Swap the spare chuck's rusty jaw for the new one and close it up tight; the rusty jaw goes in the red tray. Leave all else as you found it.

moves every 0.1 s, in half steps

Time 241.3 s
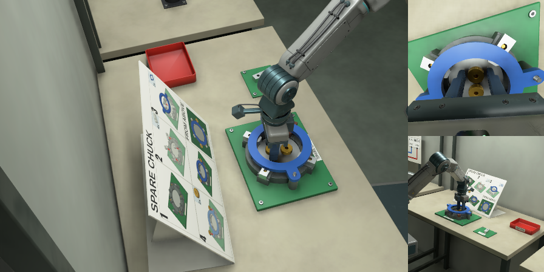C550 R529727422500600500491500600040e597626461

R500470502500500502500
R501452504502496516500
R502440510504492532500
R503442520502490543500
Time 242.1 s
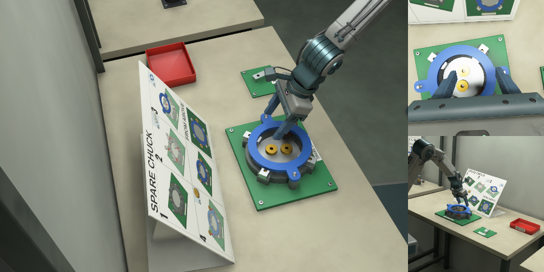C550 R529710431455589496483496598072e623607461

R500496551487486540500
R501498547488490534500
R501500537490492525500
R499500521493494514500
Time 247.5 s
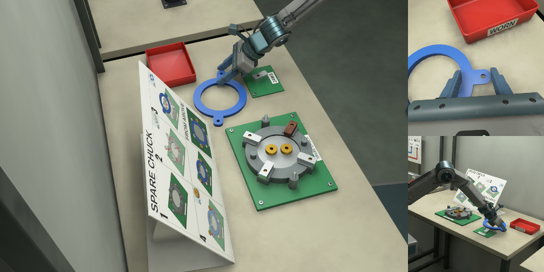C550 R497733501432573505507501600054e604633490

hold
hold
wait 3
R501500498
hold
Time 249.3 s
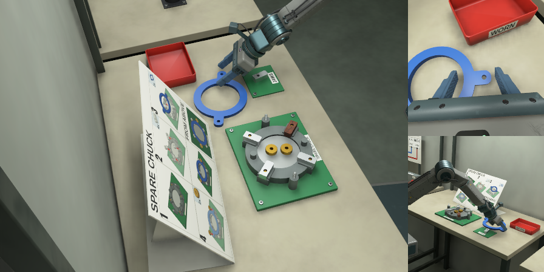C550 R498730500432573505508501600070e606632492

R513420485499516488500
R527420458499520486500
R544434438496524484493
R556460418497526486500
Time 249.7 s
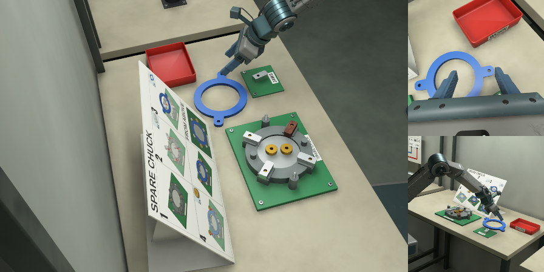C550 R504714492441579514523500597070e614621486

R563484411498526490500
R564498408499524494500
R566500408499522496500
R566500408500518502500
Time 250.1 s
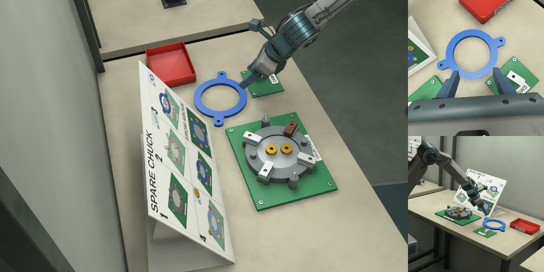C550 R518711473448582523540500592063e619611467

R566502408503516505500
R568502407504512509500
R566502410507510513500e530480447
R563502413508506515500
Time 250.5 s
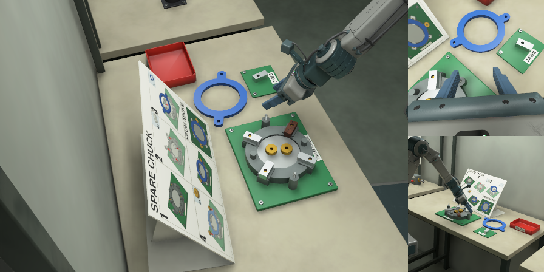C550 R533712453445577531548500588063e627605452

R555504421507504513500
R541504439504502509500
R527506460503502505500
R516506480
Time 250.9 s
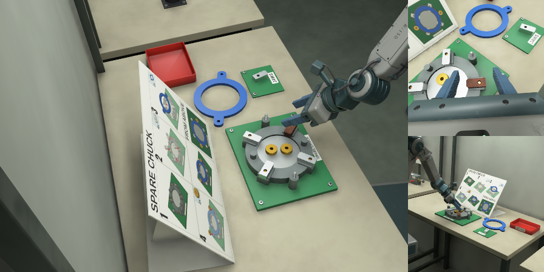C550 R542712440440572535550500587063e629603446

R506506492
R501502498500500500500
hold
R500500500
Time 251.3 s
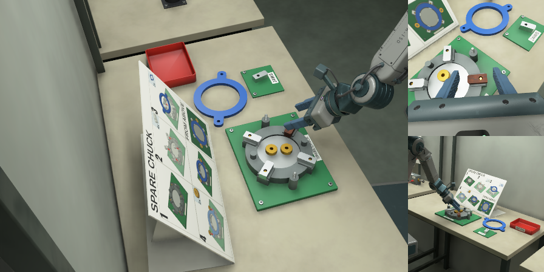C550 R543713438439571535550500587063e629604445

hold
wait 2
R499510502
R497520503
R495530503
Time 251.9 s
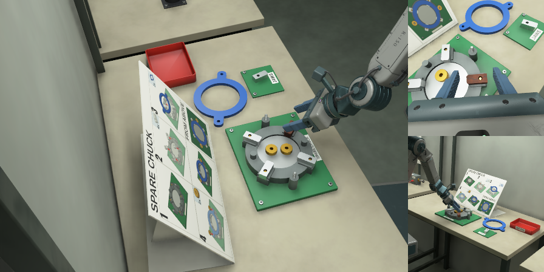C550 R543716439439571535550500587063e627605445

R497536503
R498536500
R498528500
R498518500
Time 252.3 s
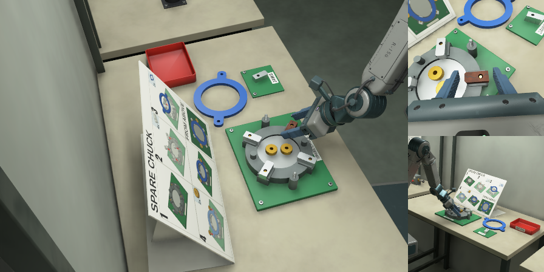C550 R542723439439571535550500587063e620608445

R500510502
hold
hold
R500498500500500500460
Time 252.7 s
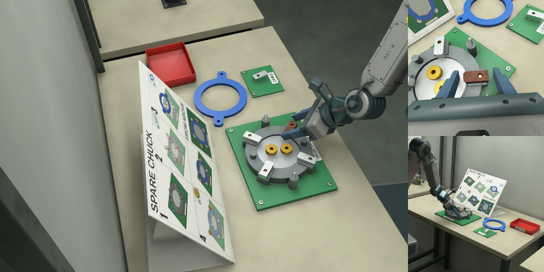C550 R542724439439571535550500587062e619608445

R500500500500500500460
R500500500500500500460
R500500500500500500490
R500500500500500500490
R500500500500500500490
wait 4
R500492500
R500482500
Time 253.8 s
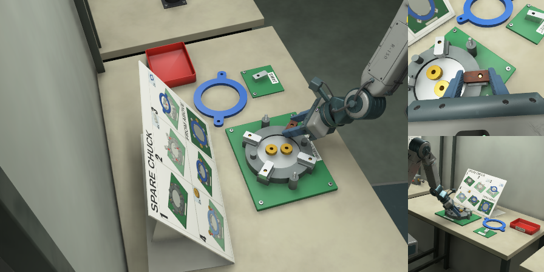C550 R542723439440571535550500587046e620608445

R500474500
R497468503
R483460516
R467456533500498500500
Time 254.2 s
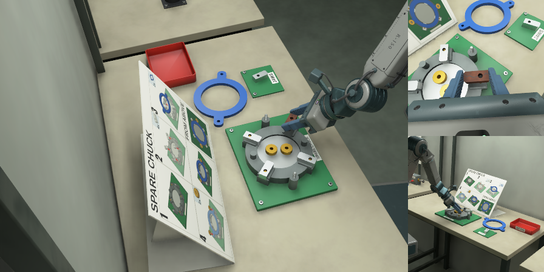C550 R541716440439571536550499587046e625605446

R447466552
R430480567500498500500
R421492573500496502500
R422496575500496502500
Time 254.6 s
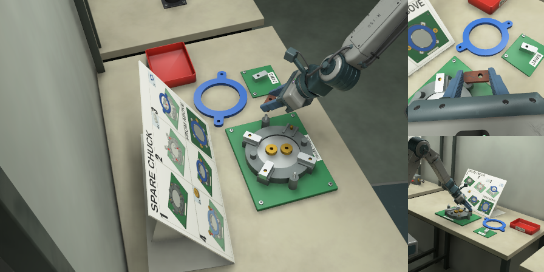C550 R528711451439572534549499587046e622607451

R422496575500496502500
R422498575500496500500
R422500575500496500500
R420498575500494502500
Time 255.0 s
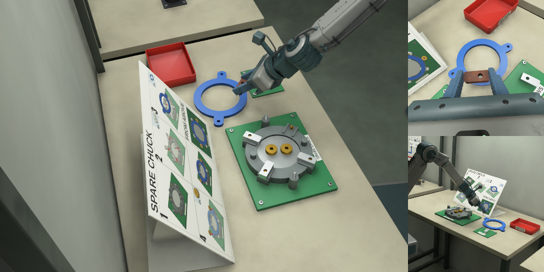C550 R509711470438572532546500589046e613613458

R420498575e457540552
R422498575500496502500
R422498575500496500500
R421498573500494500500
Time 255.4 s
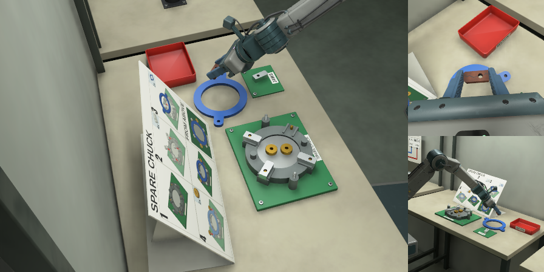C550 R493711484437571531543500590046e603623470

R420500575
R420500575500496502500
R419500573500496502500
R421504571499496502500
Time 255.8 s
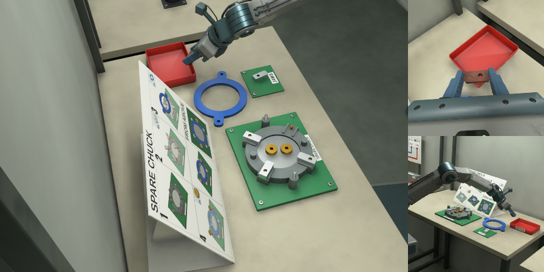C550 R476711500436571529540499591046e594639483

R428516567
R440530558500498502500
R461534534
R481532515
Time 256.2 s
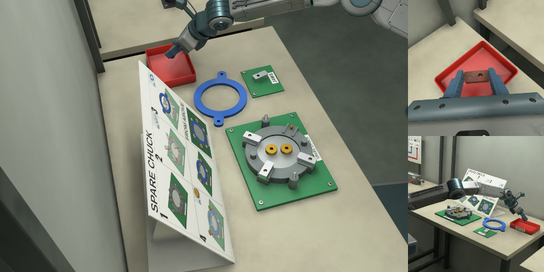C550 R461717515435571527539500592046e585659488

R492520502
R498512499500498500500
hold
hold
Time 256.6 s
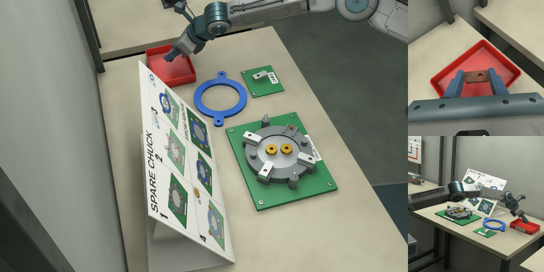C550 R460720515435571527538500593046e584662488

hold
R500512500
R500526500
R500538500
